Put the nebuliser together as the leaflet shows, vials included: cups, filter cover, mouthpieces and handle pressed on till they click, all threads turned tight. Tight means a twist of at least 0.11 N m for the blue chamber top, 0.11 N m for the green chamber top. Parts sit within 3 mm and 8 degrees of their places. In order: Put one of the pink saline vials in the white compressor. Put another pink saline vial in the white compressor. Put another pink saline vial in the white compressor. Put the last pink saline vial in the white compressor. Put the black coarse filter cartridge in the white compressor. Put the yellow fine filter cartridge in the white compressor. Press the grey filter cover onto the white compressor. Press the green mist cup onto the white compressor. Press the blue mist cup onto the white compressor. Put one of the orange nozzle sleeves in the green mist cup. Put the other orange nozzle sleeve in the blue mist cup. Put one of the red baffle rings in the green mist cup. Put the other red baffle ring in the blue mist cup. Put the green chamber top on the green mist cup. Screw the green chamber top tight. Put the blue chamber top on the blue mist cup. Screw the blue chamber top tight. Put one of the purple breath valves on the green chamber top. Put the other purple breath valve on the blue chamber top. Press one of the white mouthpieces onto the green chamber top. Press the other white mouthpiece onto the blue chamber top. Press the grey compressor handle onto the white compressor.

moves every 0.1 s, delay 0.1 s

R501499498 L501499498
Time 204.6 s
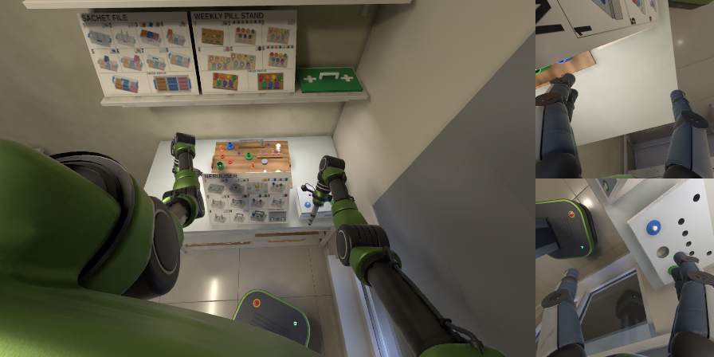C556 R555712353500600500541500591126t500425646i512574647m488574647e558630286 L408713385500600500459500409126t500575645i512426647m488426647e439639320 E524555

R503503495 L495496497501500500500
R506509489501500500500 L486493495503500500500
R511519479 L472488489505501499500
R516529468502500500500 L458482480508502499500
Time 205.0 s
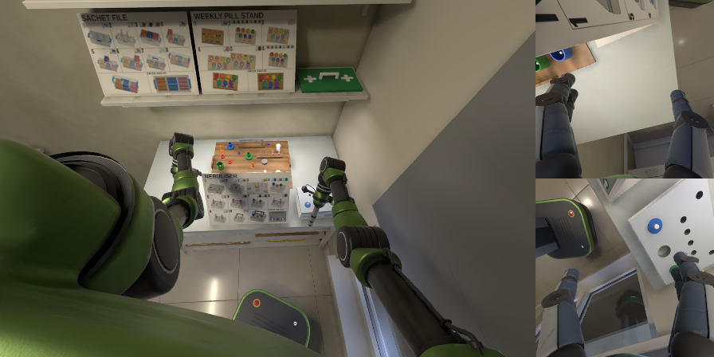C556 R556715350500600500541500591126t500425646i512574647m488574647e559633283 L404711384500600502458502409126t500575645i512426647m488426647e437640317 E524555

R520537456 L447476468509504499500
R523543446502501499500 L441471457510506500500
R524545437503501499500 L443469445509507501500
R523543432 L449468436508508503500
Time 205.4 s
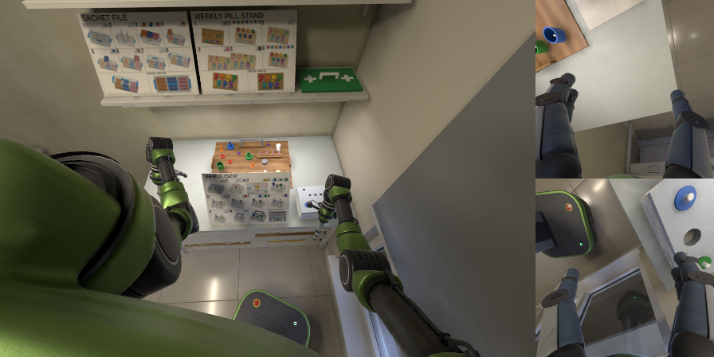C556 R563728336501600502542498591126t500425646i512574647m488574647e561644268 L386703373502599513454512412126t500575645i512426647m488426647e434647305 E524555

R521540427503500499500 L460469428505509504500
R518535425 L471470422503510504500
R515530422502500499500 L482472418500511504500
R511525420502500499500 L493474416498511504500
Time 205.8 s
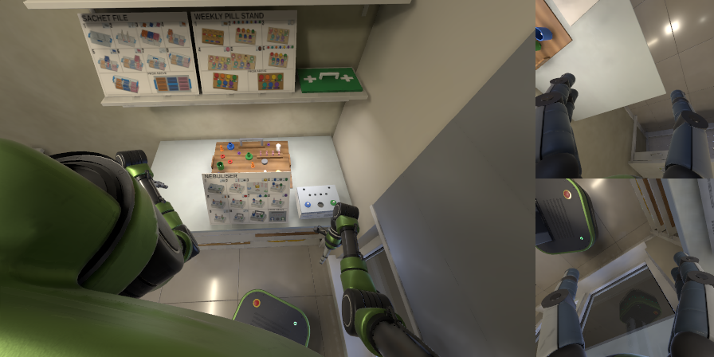C556 R569740313501600505542495591126t500425646i512574647m488574647e561655246 L374693350500598518444515419126t500575645i512426647m488426647e437654288 E524555

R508519417502500499500 L503476415496512504500
R505514416502500499500 L512477415494513503500
R501508415502500499500 L520478418492513502500
R498502415 L525479424491512501500
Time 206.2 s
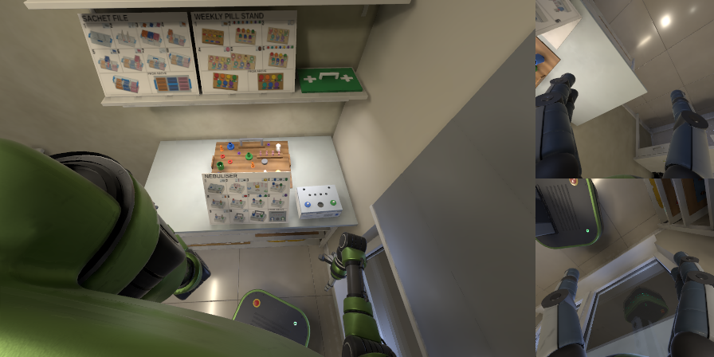C556 R571746287502600508542492591126t500425646i512574647m488574647e556659220 L376686324499599513433509427126t500575645i512426647m488426647e447658273 E524555

R495496415501500498500 L527482434490511501500
R492490417501500498500 L526485444491510500500
R489485421 L523488456492509499500
R487480427501500499500 L518490466494507499500
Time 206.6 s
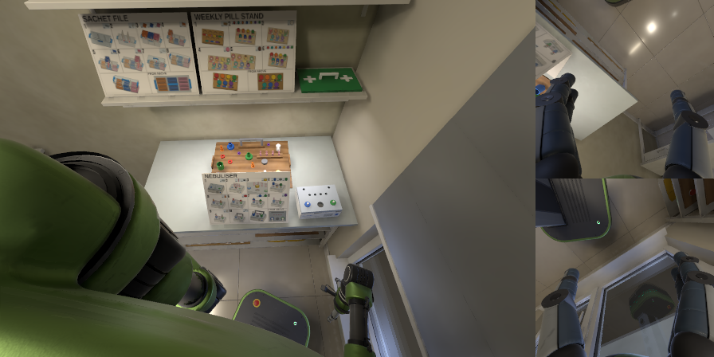C556 R568744261503600509542490590126t500425646i512574647m488574647e547655196 L384681305499600504424502435126t500575645i512426647m488426647e458659263 E524555

R487479436 L513493478
R488479446 L507497488497502500500
R489481458500499499500
R491484469
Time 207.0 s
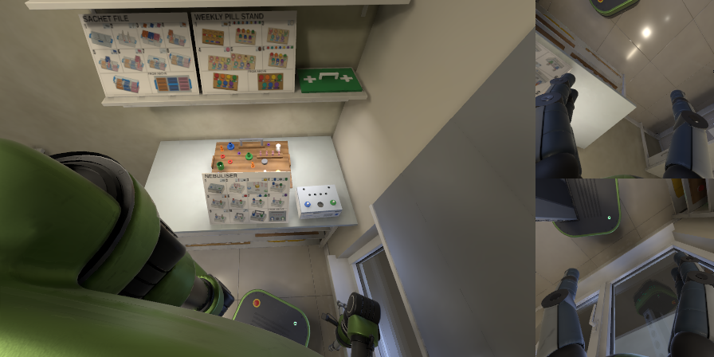C556 R564737242504599510541489590126t500425646i512574647m488574647e538647179 L387679299500600500422500437126t500575645i512426647m488426647e462658260 E524555

R494489480
R498494489
L501499500
R500499498
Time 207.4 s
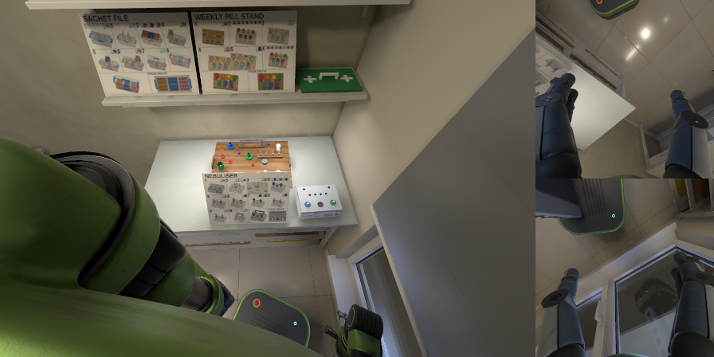C556 R563734237504599510541489591126t500425646i512574647m488574647e536644174 L388679299500600500422500437126t500575645i512426647m488426647e462658260 E524555

hold
hold
R500500500
B501502495
B502507486
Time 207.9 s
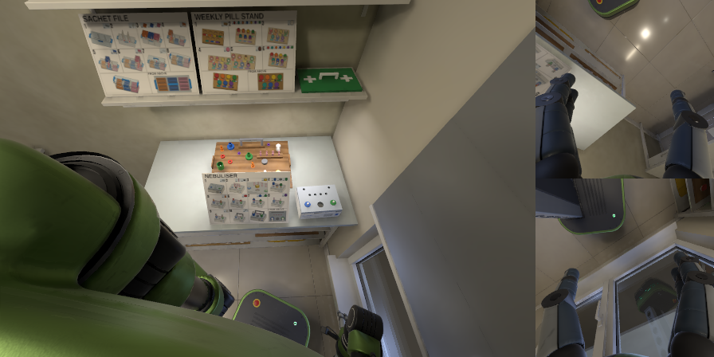C556 R563734237504599510541489591126t500425646i512574647m488574647e535644174 L388679299500600500422500437126t500575645i512426647m488426647e462658260 E524555

B504511477
B506515469
B507519461
B509523452
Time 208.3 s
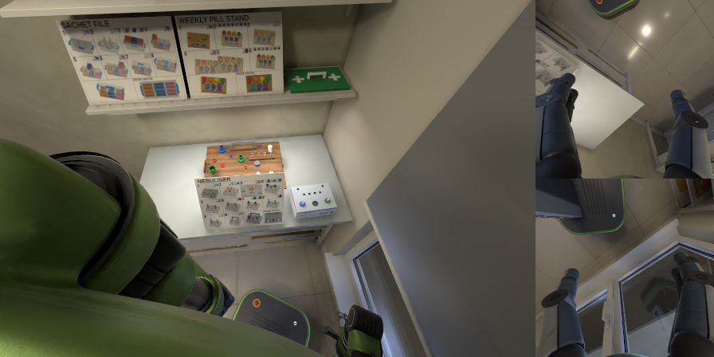C556 R562734237504599510541489591126t500425646i512574647m488574647e535644175 L387679299500600500422500437126t500575645i512426647m488426647e462658261 E524555

B510526445
B512529439
B513532433
B514534428
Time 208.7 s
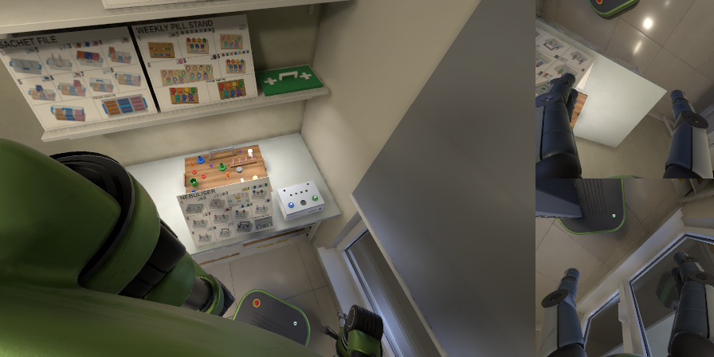C556 R563734237504599510541489591126t500425646i512574647m488574647e535644175 L388679299500600500422500437126t500575645i512426647m488426647e462658261 E524555

B515536424
B516537421
B516538419
B516538419
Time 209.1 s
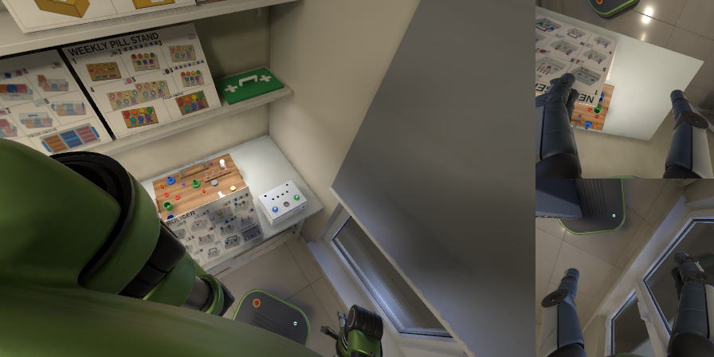C556 R563734237504599510541489591126t500425646i512574647m488574647e536644174 L388679299500600500422500437126t500575645i512426647m488426647e462658260 E524555

B516538419
B516538420
B515537422
B515535425
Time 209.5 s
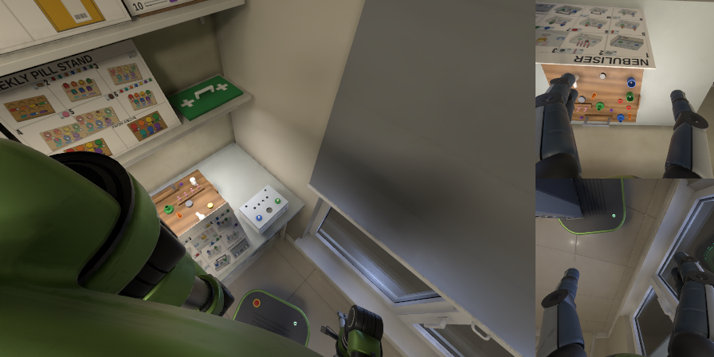C556 R563734237504599510541489591126t500425646i512574647m488574647e536644174 L388679299500600500422500437126t500575645i512426647m488426647e462658260 E524555

B514533429
B513531434
B511528440
B510525446
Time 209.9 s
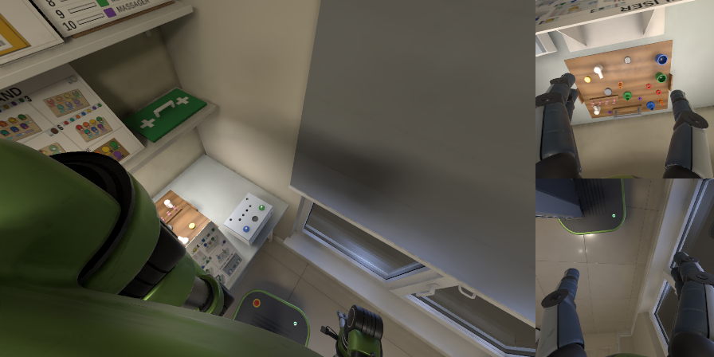C556 R563734237505599510541489591126t500425646i512574647m488574647e536644174 L388679299500600500422500437126t500575645i512426647m488426647e463658260 E524555

B509522453
B507519462
B505514471
B503510479
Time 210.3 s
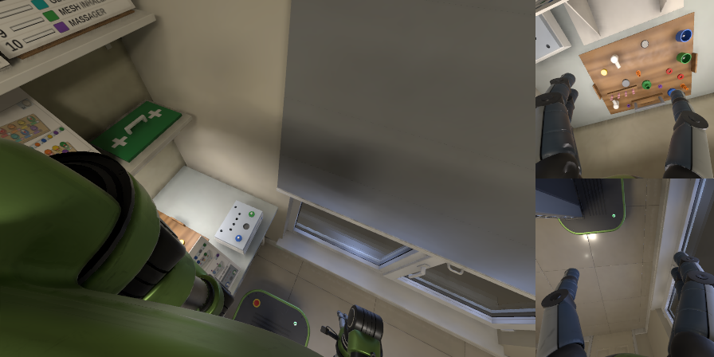C556 R563734236504599510541489591126t500425646i512574647m488574647e536644174 L388679299500600500422500437126t500575645i512426647m488426647e463658259 E524555

B502506488
hold
hold
hold
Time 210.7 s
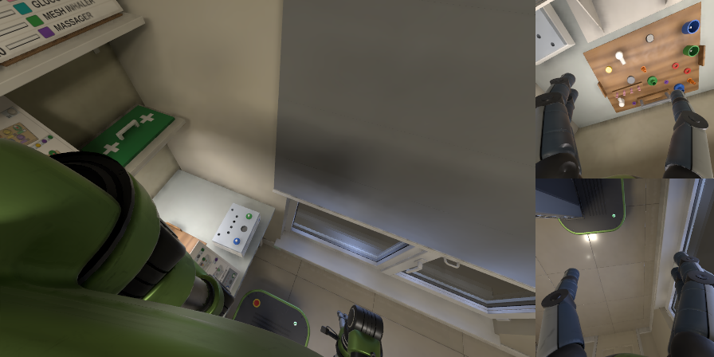C556 R563734237504599510541489591126t500425646i512574647m488574647e536644174 L388679299500600500422500437126t500575645i512426647m488426647e462658260 E524555

E512501
E537503
E571507
E603510
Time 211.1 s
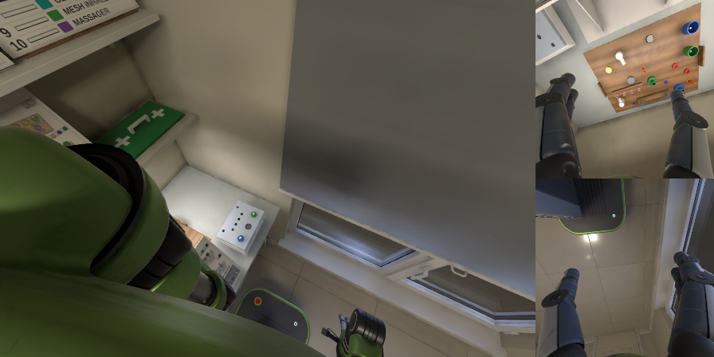C557 R563734229506599509552489585126t500425646i512574647m488574647e528644170 L397679313500600500415500448126t500575645i512426647m488426647e466658265 E531556

E627512
E640513
E639513
E625512
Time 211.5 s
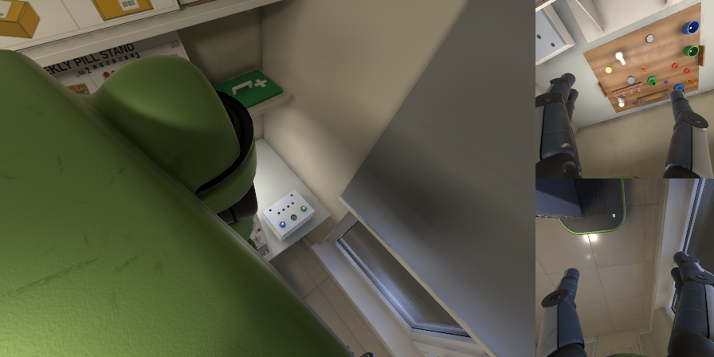C560 R551733196510599505590489543126t500425646i512574647m488574647e490643166 L457678357500600500400500502126t500575645i512426647m488426647e489657279 E564559

E599509
E564506
hold
hold
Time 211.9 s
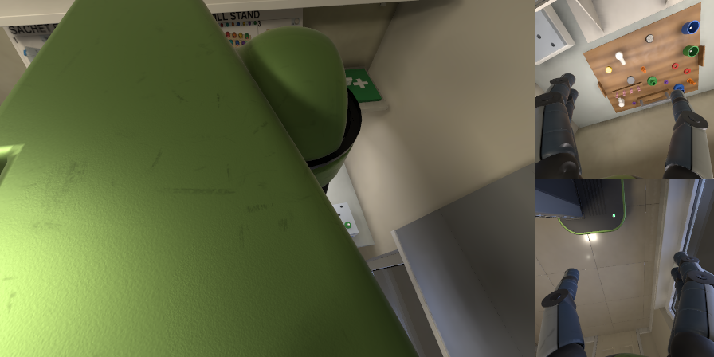C562 R536732181511599501599489510126t500425646i512574647m488574647e468643174 L502677364500600500407500536126t500575645i512426647m488426647e506657280 E584561

hold
hold
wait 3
E490500
E466500
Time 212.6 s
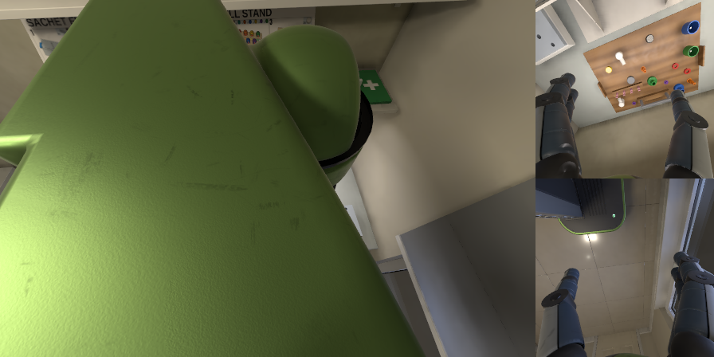C562 R535732181511599501599489509126t500425646i512574647m488574647e467643174 L504677364500600500407500537126t500575645i512426647m488426647e506657280 E585561

E433501
E400501
E375502
E362502
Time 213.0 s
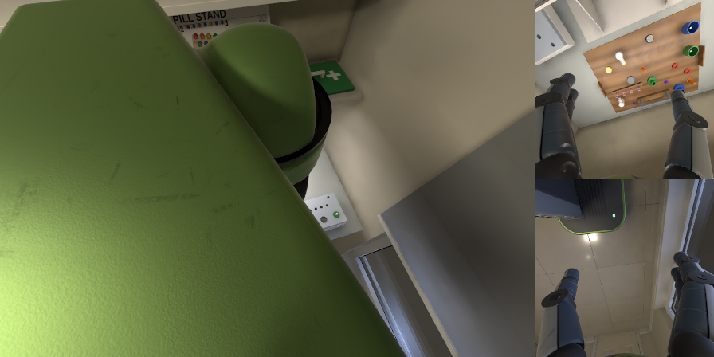C562 R549732194510599504592489538126t500425646i512574647m488574647e486643167 L465677359500600500400500509126t500575645i512426647m488426647e492657280 E568561

E362502
E375502
E400502
E435501
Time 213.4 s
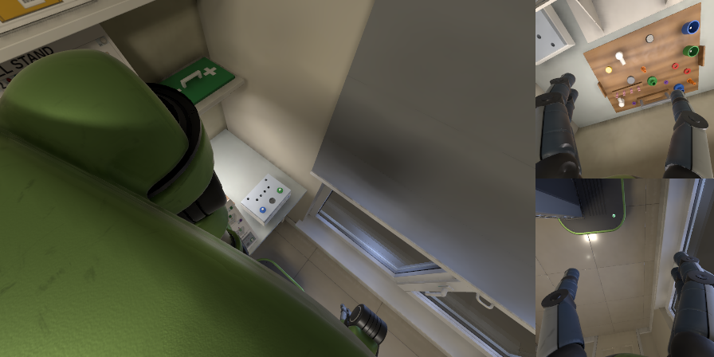C562 R563732227506599509556489582126t500425646i512574647m488574647e525642170 L402677320500600500412500453126t500575645i512426647m488426647e468656268 E535562

hold
hold
hold
hold
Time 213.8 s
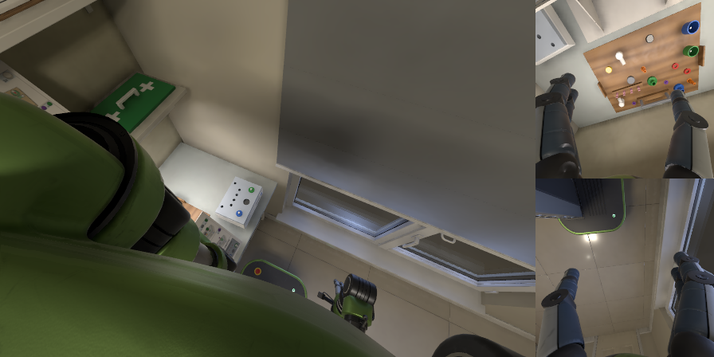C562 R563732237505599510542489590126t500425646i512574647m488574647e535642175 L389677303500600500421500439126t500575645i512426647m488426647e463656262 E525562

hold
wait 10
L505498503t500498500i500502500m500502500
L512498506t500490500i500510500m500510500
L521507513t500488500i500512500m500512500
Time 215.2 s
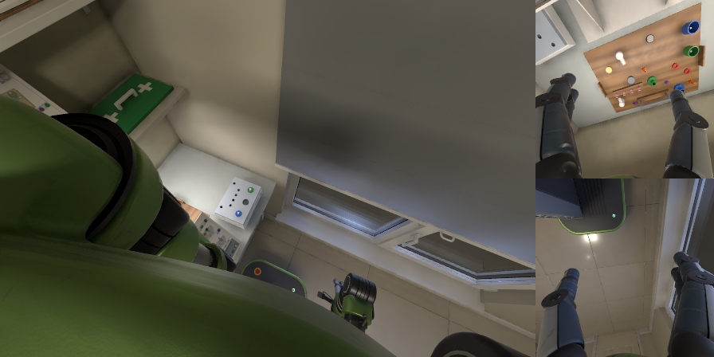C562 R563732237505599510542489590126t500425646i512574647m488574647e535642175 L390677303500600500421500439126t500572646i512429647m488429647e463656262 E525562

L529520519500501500500t500489500i500511500m500511500
L532538526500502500500t500489500i500511500m500511500
L530552532500503500500t500489500i500511500m500511500
L516563534500504499500t500489500i500511500m500511500
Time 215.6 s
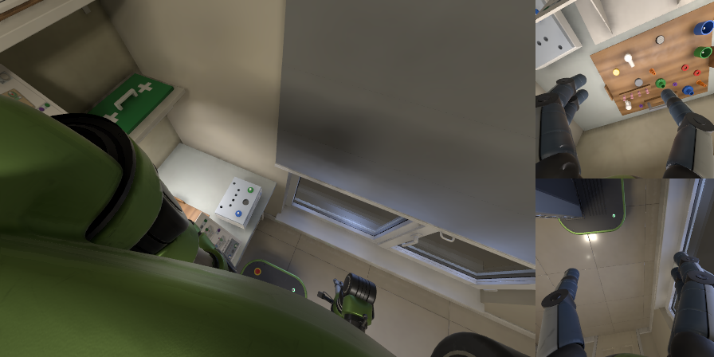C562 R563732237505599510542489590126t500425646i512574647m488574647e535642175 L399686311499600499420499440096t500557646i512444647m488444647e464656257 E525562

L500567534500505499500t500489500i500511500m500511500
L481564530501504499500t500489497i500511496m500511496
L469557526501504500500t500489493i500511492m500511492
L464548519t500488487i500513486m500513486
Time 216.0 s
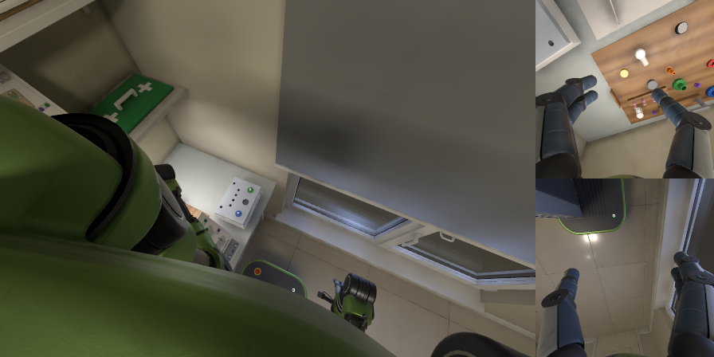C563 R563732237504599510542489590126t500425646i512574647m488574647e535642175 L396707321500600499417500444068t500543643i512459643m488459643e460656261 E525562

L466540513t500488486i500512487m500512487
L474532508t500489490i500511491m500511491
L482525504t500489495i500510496m500510496
L490515502t500490498i500506499m500506499
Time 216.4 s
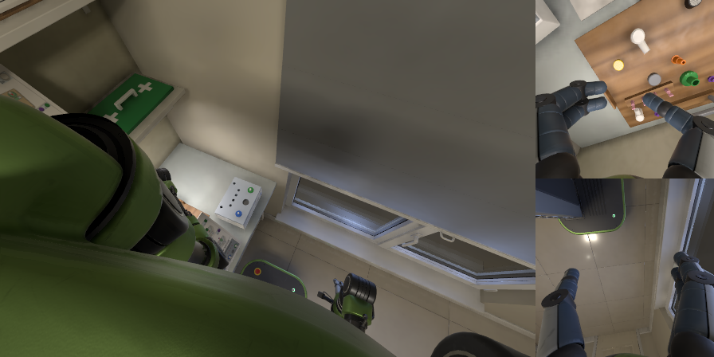C563 R563732237505599510542489590126t500425646i512574647m488574647e535642175 L387719324500600499417500445039t500529630i512473631m488473631e456657268 E525562

Lt500494500i500505500m500505500
Lt500495500i500505500m500505500
L500501499t500496500i500505500m500505500
Lt500495498i500503499m500503499
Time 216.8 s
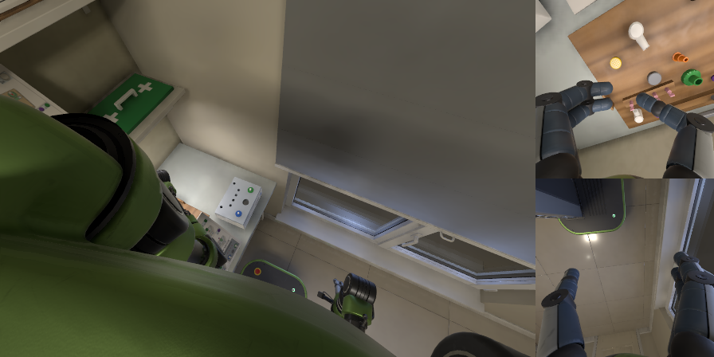C563 R563732237505599510542489590126t500425646i512574647m488574647e535642175 L386721325500600500417500445026t500522630i512479631m488479631e455657269 E525562

Lt500499500i500502500m500502500
R500502500 L501502499
R500508500e500508500 L501508500t500501501e500508500
R500516500e500516500 L501515500e500516500
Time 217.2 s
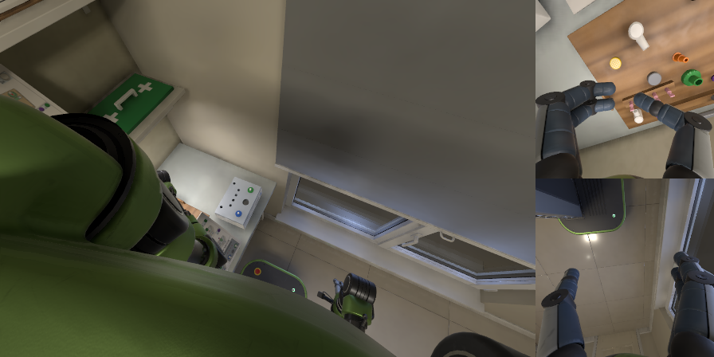C562 R563732237505599510542489590126t500425646i512574647m488574647e535642175 L386721325500600500417500445022t500520629i512481630m488481630e455657268 E525562

R501520499e499521500 L500519500e500521500
R501517499e499518499 L500516500e500519500
hold
hold
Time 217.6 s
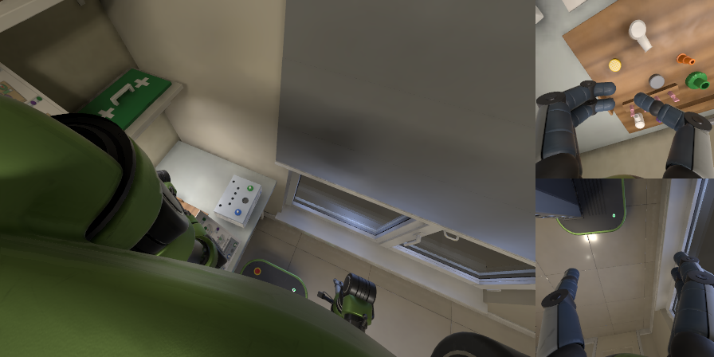C563 R563732237505599510542489590126t500425646i512574647m488574647e535642175 L386721325500600500417500445022t500520630i512481630m488481630e455657268 E525562

hold
hold
L499493500
R500500500 L497488502
L491489507
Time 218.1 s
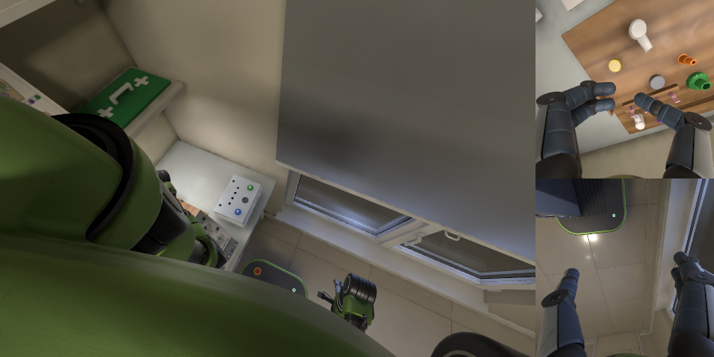C563 R563732237505599510542489590126t500425646i512574647m488574647e535642175 L386720325500600500417500445022t500520630i512481630m488481630e455657269 E525562

L484496513
L473506521
L465515529
L459521533
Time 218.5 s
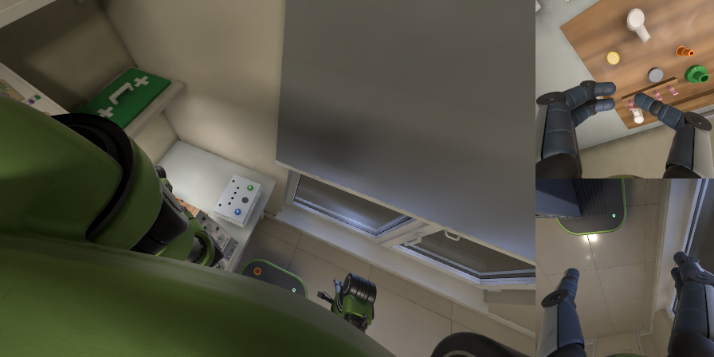C562 R563732237504599510542489590126t500425646i512574647m488574647e535642175 L380719330500600500417500445022t500520630i512481630m488481630e449656276 E525562

L457523535
L460523532501500500500
L467523527
L477524518
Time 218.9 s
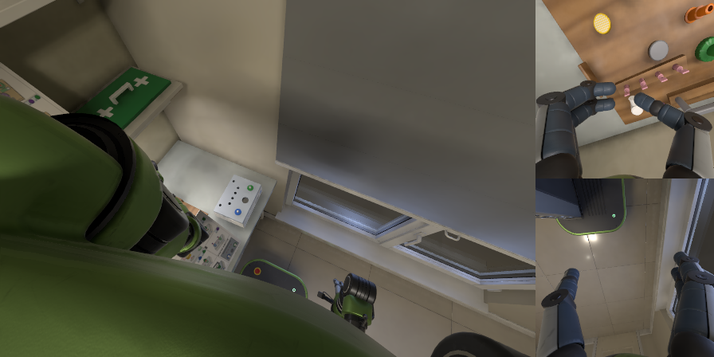C563 R563732237505599510542489590126t500425646i512574647m488574647e535642175 L367727340500600500417500445022t500520630i512481630m488481630e437652289 E525562

L486524511
L494521505
L498517502
L500511500
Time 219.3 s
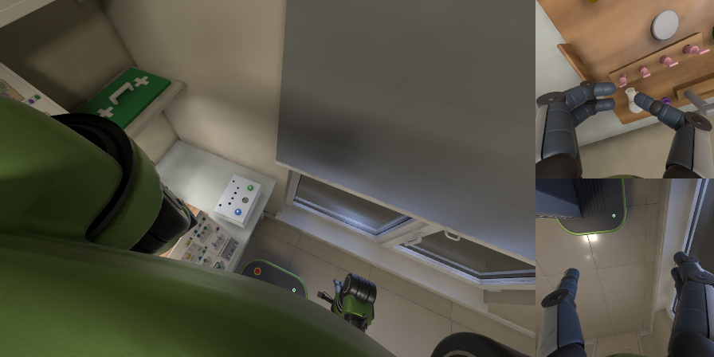C563 R563732237505599510542489590126t500425646i512574647m488574647e535642175 L362735344500600500417500445022t500520630i512481630m488481630e431650295 E525562

L500506500500500500500
hold
hold
L501499499
